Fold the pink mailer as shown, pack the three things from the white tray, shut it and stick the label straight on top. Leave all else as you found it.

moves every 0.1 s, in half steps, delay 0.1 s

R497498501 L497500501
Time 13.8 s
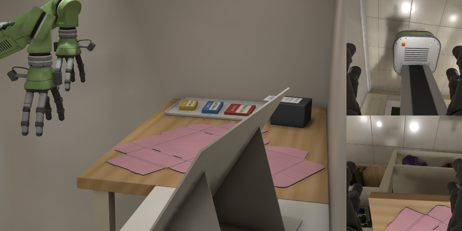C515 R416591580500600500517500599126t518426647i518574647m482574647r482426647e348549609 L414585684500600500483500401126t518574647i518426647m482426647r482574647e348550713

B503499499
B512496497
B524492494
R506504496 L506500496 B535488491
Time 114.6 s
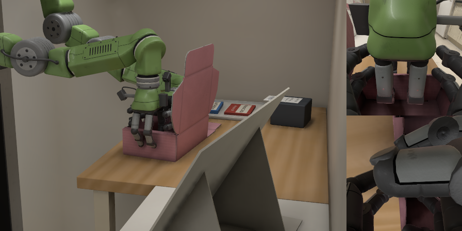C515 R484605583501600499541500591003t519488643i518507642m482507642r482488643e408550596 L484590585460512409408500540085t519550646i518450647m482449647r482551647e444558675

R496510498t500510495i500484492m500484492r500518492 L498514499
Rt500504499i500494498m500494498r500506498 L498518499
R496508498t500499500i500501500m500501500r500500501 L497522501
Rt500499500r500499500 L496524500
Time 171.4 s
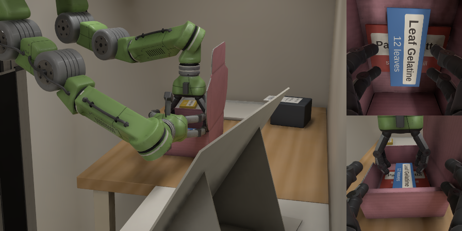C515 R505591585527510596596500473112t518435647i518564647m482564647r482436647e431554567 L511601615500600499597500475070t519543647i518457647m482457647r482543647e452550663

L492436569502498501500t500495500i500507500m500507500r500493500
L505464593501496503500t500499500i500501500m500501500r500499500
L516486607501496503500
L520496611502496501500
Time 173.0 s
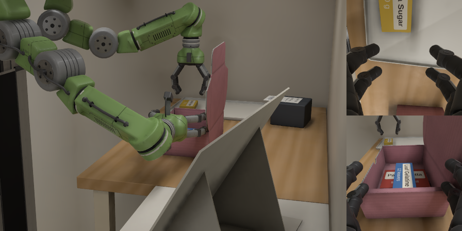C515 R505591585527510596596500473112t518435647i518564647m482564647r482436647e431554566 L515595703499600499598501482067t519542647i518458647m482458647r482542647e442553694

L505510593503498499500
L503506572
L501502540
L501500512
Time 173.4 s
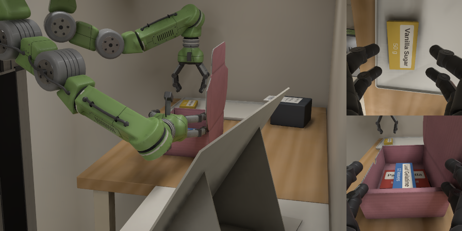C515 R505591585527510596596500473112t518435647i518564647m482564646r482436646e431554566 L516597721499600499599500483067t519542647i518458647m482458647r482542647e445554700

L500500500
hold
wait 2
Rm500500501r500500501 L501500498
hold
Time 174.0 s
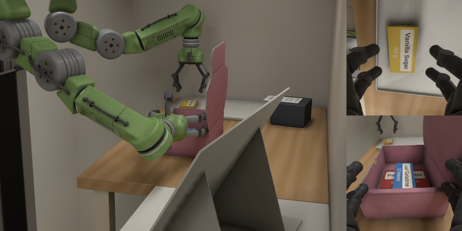C515 R505591585527510596596500473112t518435647i518564647m482564646r482436646e431554566 L516597722500600500599500483067t519542647i518458647m482458647r482542647e445555701

hold
hold
L495534491
L492566485
L493570488
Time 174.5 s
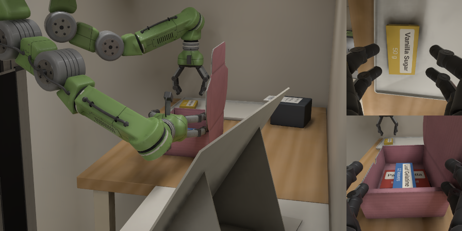C515 R505591585527510596596500473112t518435647i518564647m482564647r482436647e431554566 L515602721499600500599501483067t519542647i518458647m482458647r482542647e444556700

L498552495
Rr500500499 L499530497
Rm500500499 L498510499
hold
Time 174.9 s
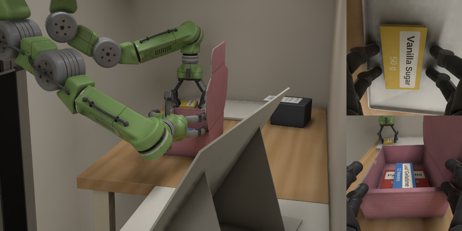C515 R505591585527510596596500473112t518435647i518564647m482564647r482436647e431554566 L515611720500600500599500483067t519542647i518458647m482458647r482541646e442562699

Lt500497500i500503500m500503500r500497500
Lt500492500i500508500m500508500r500491500
Lt500488500i500512500m500512500r500488500
Lt500499500i500502500m500502500r500498500
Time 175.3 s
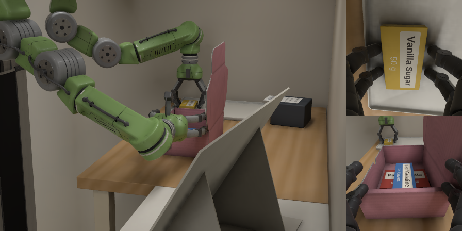C515 R505591585527510596596500473112t518435647i518564647m482564646r482436646e431554566 L515611720500600500599500483058t519537647i518463647m482463647r482537647e442562699

Lt500495499i500507499m500507499r500493499
Rr500500501 Lt500491498i500513497m500513497r500487497
Rm500500501 L501494498t500487497i500518496m500518496r500482496
L500466496
L502436492
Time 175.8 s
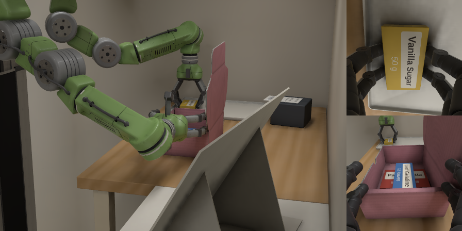C515 R505591585526510596596500473112t518435647i518564647m482564646r482436647e431554566 L515611720500600500599500483050t519533646i518467646m482467646r482533646e442562699

L508424479
L514430471
L510458478
L503484493
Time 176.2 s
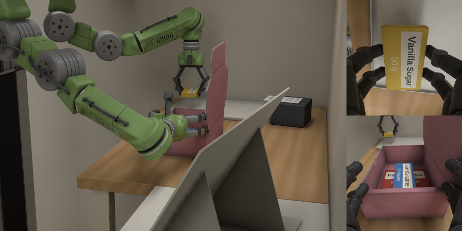C515 R505591585526510596596500473112t518435647i518564647m482564647r482436647e431554566 L516597716500600500599500483050t519533646i518467646m482467646r482533646e444555699

hold
hold
L500500500
Rm500500499r500500499
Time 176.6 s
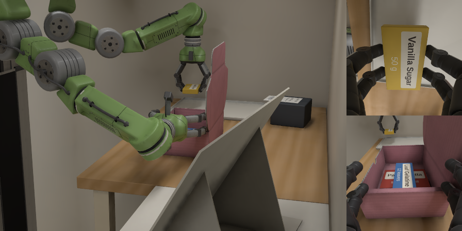C515 R505591585527510596596500473112t518435647i518564647m482564647r482436647e431554566 L517595715500600500599500483050t519533646i518467646m482467646r482533646e445553698

L501498485
L501494461500502500500
L503490433
L507486410500502500500
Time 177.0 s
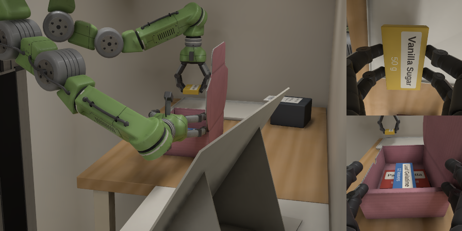C515 R505591585527510596596500473112t518435647i518564647m482564646r482436646e431554566 L517595710500600500598500483050t519533646i518467646m482467646r482533646e445553697

L509484398500502500500
L508484395500504500500
Rm500500501 L507484397
Rr500500501 L505486396497502501500
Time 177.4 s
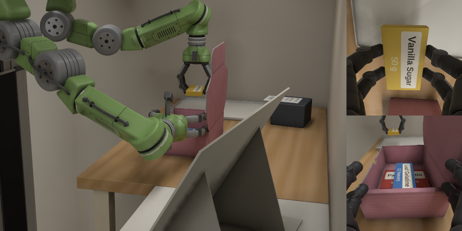C515 R505591585527510596596500473112t518435647i518564647m482564646r482436646e431554566 L520592689500600501598501481050t519533646i518467646m482467646r482533646e446550692

L501486396497502501500
L494490395498504499500
L485492396498504499500
Rr500501500 L478494397
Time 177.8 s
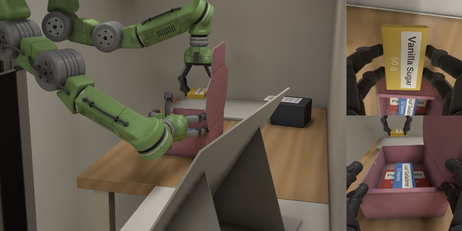C515 R505591585527510596596500473112t518435647i518564647m482564647r482436647e431554566 L520589666500600501598501479050t519533646i518467646m482467646r482533646e448547685

L475496399498504499500
L475498399
L477498398
Rm500500499 L480498398499502502500
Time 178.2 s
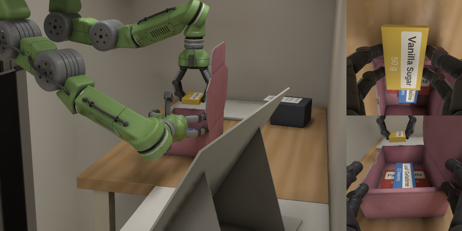C515 R505591585527510596596500473112t518435647i518564647m482564647r482436647e431554566 L515589645500600500597500477050t519533646i518467646m482467646r482533646e448545678

L484502399
L486504398498502499500
L487516410498502499500
L492534428
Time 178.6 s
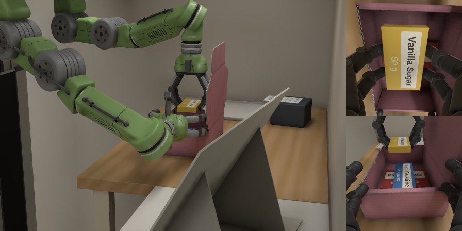C515 R505591585526510596596500473112t518435647i518564647m482564646r482436647e431554567 L512590623500600501597501475050t519533646i518467646m482467646r482533646e451542668

L498552453
L503568479
L504564497
L503544504
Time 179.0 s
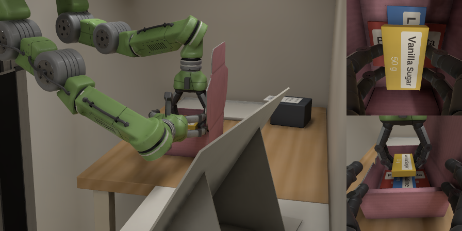C515 R505591585526510596596500473112t518435647i518564647m482564646r482436647e431554567 L512601614499600501597501475050t519533646i518467646m482467646r482533646e453545662

Rm500500501 L503522504t500495499i500509499m500508499r500492499
Lt500501500i500501500m500501500r500499500
Li500499500m500499500r500501500
L499500502t500501500i500498500m500498500r500501500
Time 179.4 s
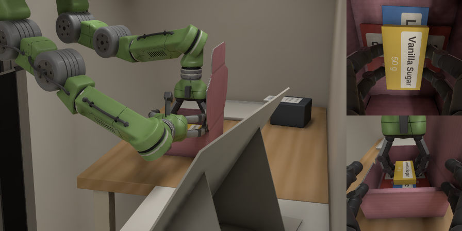C515 R505591585527510596596500473112t518435647i518564647m482564647r482436647e431554567 L512606614499600500597501475052t519534646i518466647m482466647r482534646e453548662

Lt500502500i500498500m500498500r500502500
Lt500503500i500497500m500497500r500503500
Lt500507500i500494500m500494500r500507500
hold
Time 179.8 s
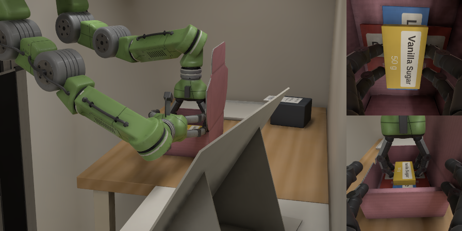C515 R505591585527510596596500473112t518435647i518564647m482564647r482436647e431554567 L512606614500600500597500475057t519537646i518463646m482463647r482536646e453548662

hold
hold
Rm500500499 L496482505
L489450510
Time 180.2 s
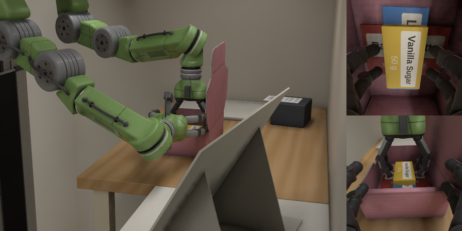C515 R505591585527510596596500473112t518435647i518564647m482564647r482436647e431554567 L512605614500600500597500475067t519542646i518459646m482459647r482541646e453548662

Rm500501499 L483430521
L482428533
L485446533
L491474518
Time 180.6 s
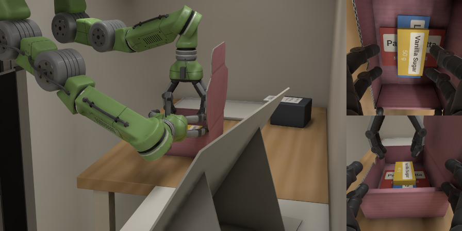C515 R505591585526510596596500473112t518435647i518564647m482564646r482436647e431554566 L509592619501600499597499475067t519542646i518459646m482459647r482542646e450544665

hold
hold
Rm500500501
hold
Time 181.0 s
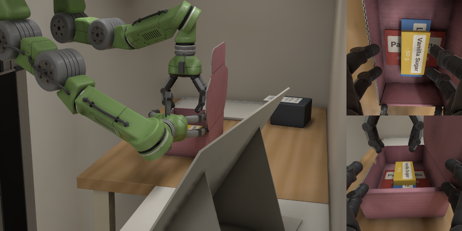C515 R505591585526510596596500474112t518435647i518564647m482564646r482436647e431554566 L508590620500600500597500475067t519542646i518459646m482459647r482542646e449543667

hold
L498500504
hold
hold
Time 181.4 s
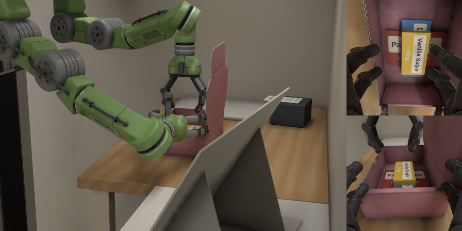C515 R505591585527510596596500473112t518435647i518564647m482564647r482436647e431554567 L508590621500600500597500475067t519542646i518459646m482459647r482542646e449543667

hold
R495516502 L505496509498480504500t500499500r500499500
R495520502m500500499 L508492520494456508500
R494520504 L510490529492434512500
Rr500501500 L512490535491422514500
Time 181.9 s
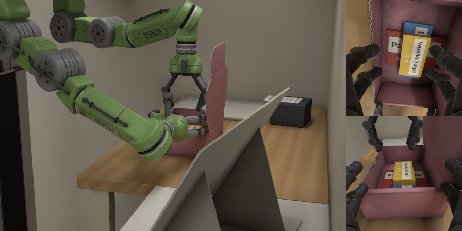C515 R505591585527509596596500473112t518435647i518564647m482563647r482435647e431554566 L509589623497600498599503490066t519541646i518459646m482459647r482541646e449541668

L513488537490416515500e502490528
Rm500501500 L513486537490414515500e500502529
L513486537490414515500e497508530
L513484537490416515500e497510530
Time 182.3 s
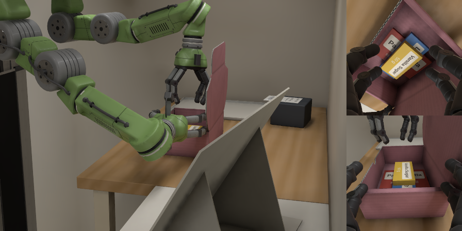C515 R505591585527509596596500473112t518435647i518564647m482563646r482435646e431554566 L511586630492599487587514547066t519541646i518459646m482459647r482541646e450539674

L511480536487420523500e501506529
Rm500502500 L513474533482426529500e510498529
Rr500502501 L515460529469440541500e527486533
Re500504500 L516448527458450551500e537472538
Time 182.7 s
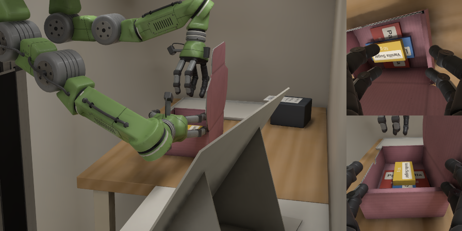C515 R505591585527510596596500473112t518435647i518564647m482564647r482435646e431555566 L513582637489595471543531585066t519541646i518459646m482459647r482541646e450540680

L517440526451456556500
L515438525448460557500e535480543
L513438524447460557500e526504543
L513438524447460557500e512516541
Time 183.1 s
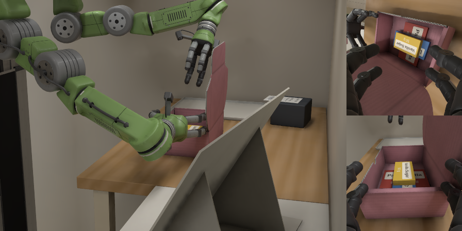C515 R505591585527510596596500473112t518435647i518564647m482563647r482435647e431555566 L516569642472570435495567574066t519541646i518459646m482459647r482541646e457534689

Re503500499 L512438521447460557500e498520537
L514442518449462556500
Rm500503499 L534456503460472543500
Re499504502 L558472485474482527500e533518505
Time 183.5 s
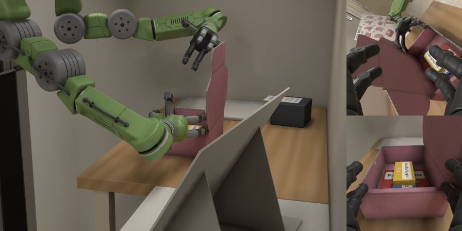C515 R505591585527510596596500473112t518435647i518564647m482564647r482435647e431554566 L519554646476528407448577537066t519541646i518459646m482459647r482541646e457538696

L572486465488490512500
L570496451
Rr500502500 L541498442500498500500
L506504441500500496500
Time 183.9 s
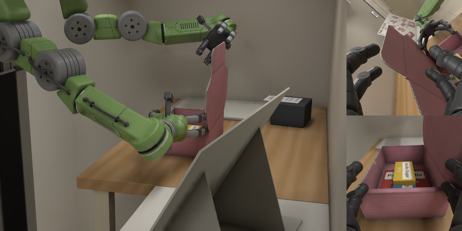C515 R505591585527510596596500473112t518435647i518564647m482564647r482435647e431554566 L532550641481513403436573522066t519541646i518459646m482459647r482541646e467538696

L490516460495502469500
L493526486489506439500
Rr500503501 L495532502485510424500
L493530506483512423500
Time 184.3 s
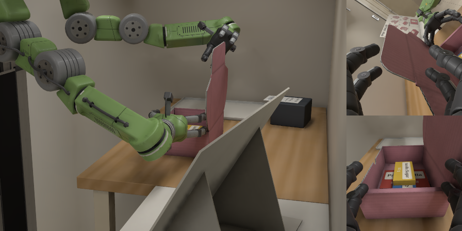C515 R505591585527510596596500473112t518435647i518564647m482564646r482436646e431554566 L533552634482514403454586521066t519541646i518459646m482459647r482541646e467542693

L488524506485510433500
L484516506489506444500m500501500
Ri500500499 L480518506491500449500
L482522505490496447500r500501500
